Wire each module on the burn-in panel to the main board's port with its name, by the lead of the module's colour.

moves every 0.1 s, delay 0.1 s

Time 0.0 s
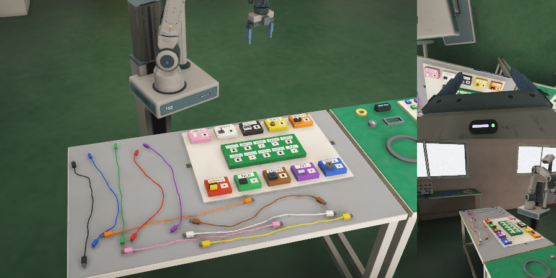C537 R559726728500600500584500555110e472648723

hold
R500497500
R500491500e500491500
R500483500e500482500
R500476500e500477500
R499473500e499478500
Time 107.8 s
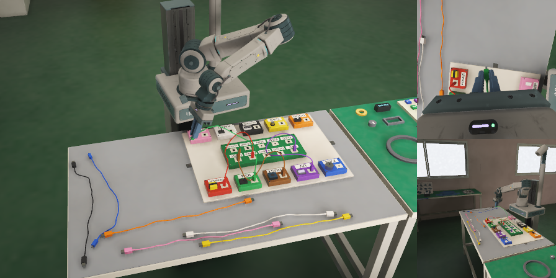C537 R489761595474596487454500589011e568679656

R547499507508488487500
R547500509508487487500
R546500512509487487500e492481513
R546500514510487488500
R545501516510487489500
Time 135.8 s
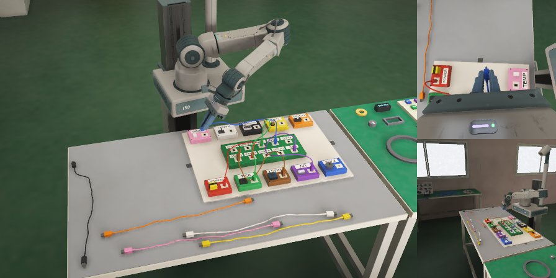C537 R500764616454587482463500593011e574699700

R556484491505496487500e492473507
R558491491506495487500e493478502
R559496490506495487500
R559500490506495487500
R559501489506496487500
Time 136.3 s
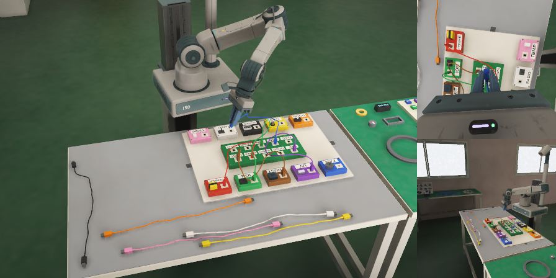C537 R530760611476596488455500589011e570688701

R559500489506496487500
R559500489507495487500e497490483
R559501490507495487500
R559501490507496487500
R559501490507496487500
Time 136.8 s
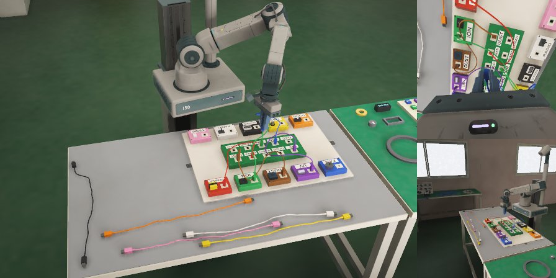C537 R561760606497600499448499586011e569682692

R559501489507495487500e499499474
R559501489507495488500
R559501489508496488500
R559501490508496488500
R559502489508496488500
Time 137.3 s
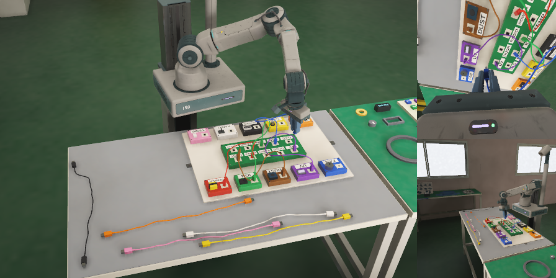C537 R591760601517598513442499581011e568683678

R558506489508496488500e499516465
R557510489508496488500e499522463
R555517490508496488500
R552523491508496489500
R546533492509496489500
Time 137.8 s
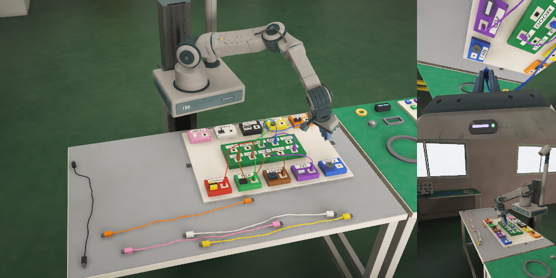C537 R619766596533590529435500576011e567694658

R538541493509496489500
R527546494508497490500
R517545496506498492500
R508537498
R503527498501500498500
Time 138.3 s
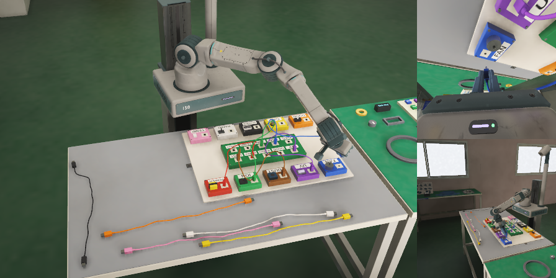C537 R632785594543580541431500572011e563712643

R501513500
hold
R500500500
hold
hold
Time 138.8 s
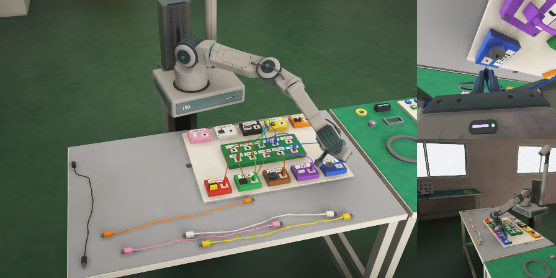C537 R632790594543580541431500572011e562717641

hold
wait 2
R499501500
R498503500
R497506500501500500500
R498507500
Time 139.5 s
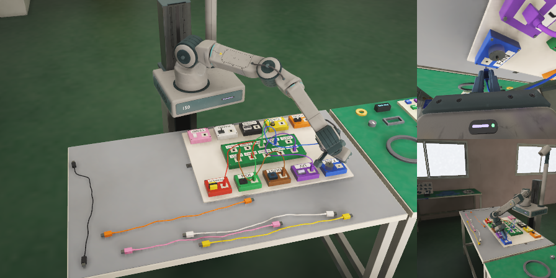C537 R632791594543580541431500572011e562718641

R499506500
R500505501
R500505501
R500506500
R500505500
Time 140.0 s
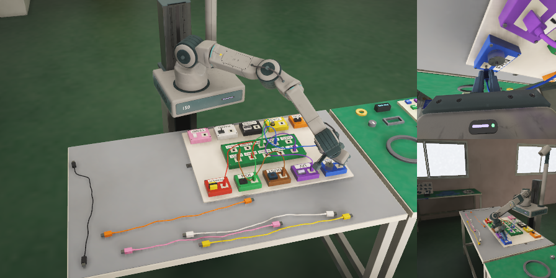C537 R632794594543580542431500572011e561720640

R499504500
hold
hold
R500502500
R500503500
R500507500
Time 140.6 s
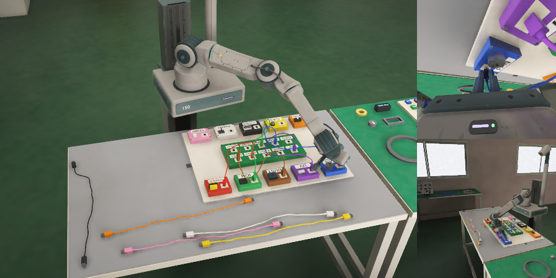C537 R632795594544579542431500572011e561720640

R500512500
R500515500
R500516500
R500515500
hold
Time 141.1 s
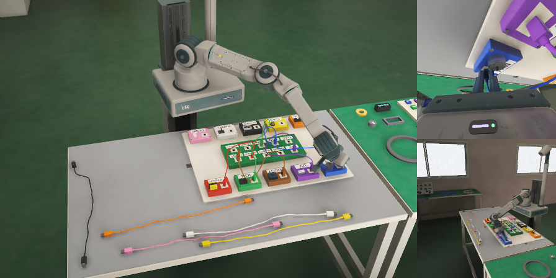C537 R632796594545579543431500572011e560722639

hold
R500508500
R500501500
R500499500
hold
hold
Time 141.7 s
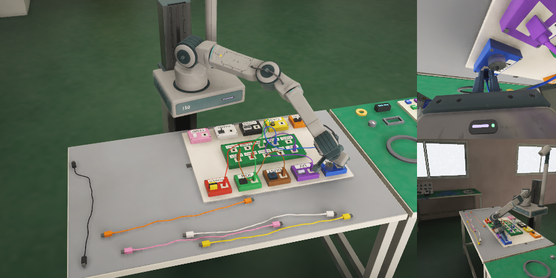C537 R632796594543580542431499572011e561721640

hold
hold
R500498500
hold
R500498500500500500500
hold
hold
R500500500
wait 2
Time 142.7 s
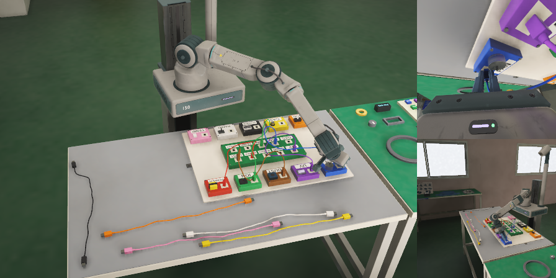C537 R632796594543580542431499572011e561721640

hold
R499500500500500500514
hold
hold
R500500500
R498496498500500500505
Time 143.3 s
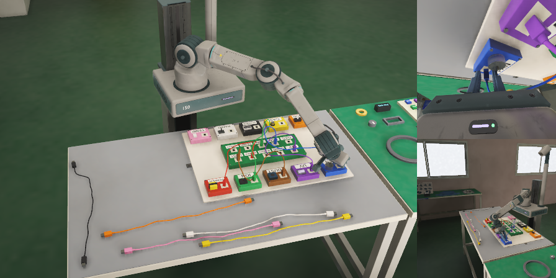C537 R631796594543580542431499572025e561721640

R493488493
R485477487
R476469481499498501500
R472468479497494502500
R475475482495489504500
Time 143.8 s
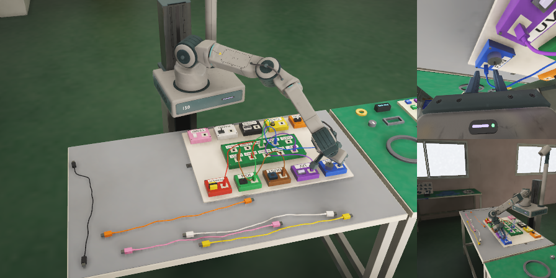C537 R624786588542581542430500571030e559713637

R480483486494484506500
R482487489493482506500
R481488489492483506500
R481488489492483505500
R482490489492483504500
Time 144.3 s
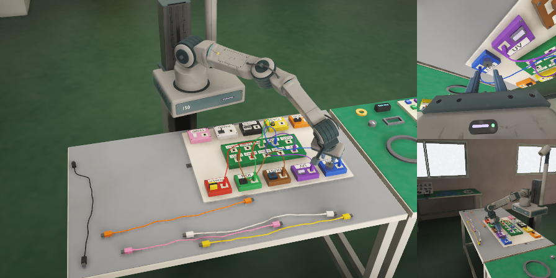C537 R614778581522589540413499549030e554713631

R481492488491483503500
R480491489491483503500
R480491491491482503500
R479494490491483503500
R480494490490483502500
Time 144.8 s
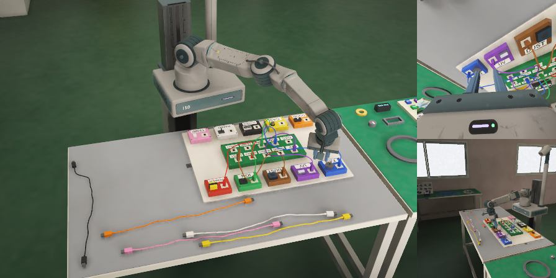C537 R604773575506595531402500520030e556709634

R479494490490483501500
R479495490490483500500
R478496490491483500500
R479497491491482500500
R478498491490482499500
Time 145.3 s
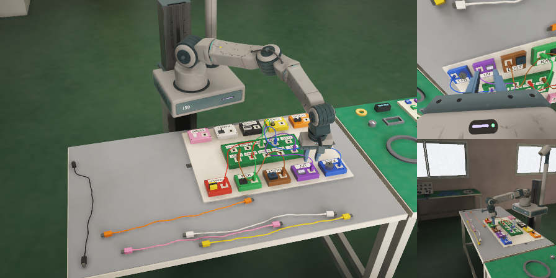C537 R594771571499599516400500492030e561704642

R478498491490483498500
R478498491491483498500
R478498491491483497500e506492516
R478499491491483497500e504490514
R478500492491483496500e502488511
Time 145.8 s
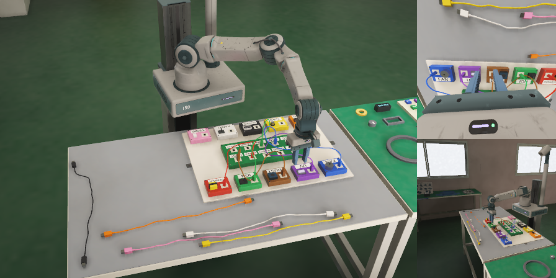C537 R582770566501600498409500459030e565697653

R478499492492482496500
R477500491492483495500
R478500491493483495500
R477500492493483494500
R477499492493482494500
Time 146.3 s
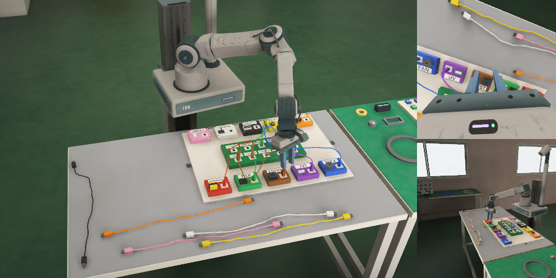C537 R570770561513598486425500433030e563688654

R477499492493483493500
R478500491494483493500
R477500491495483493500e484488481
R478500491495482492500e483491479
R478500492496482492500
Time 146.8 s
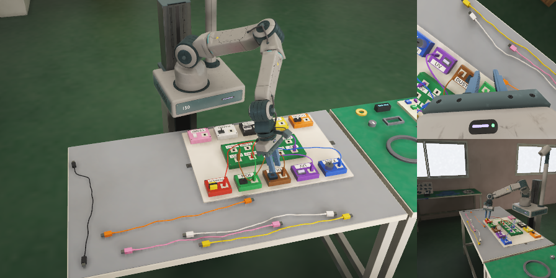C537 R560770557528594482446500416030e557682649

R477500492496482491500
R477501492497483491500
R477503492497483491500
R478503492498482491500
R477504492498482491500
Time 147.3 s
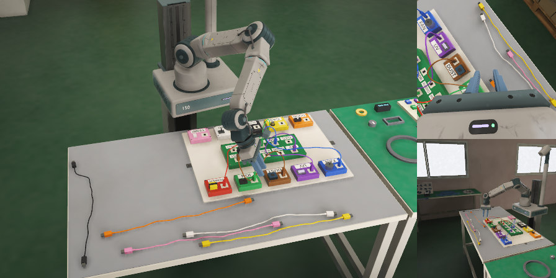C537 R547771553549586489478500402030e543680632

R477505491499483491500
R478507492500483491500
R479510493500483491500e472522468
R480511493500483491500e472526469
R481514493501483491500
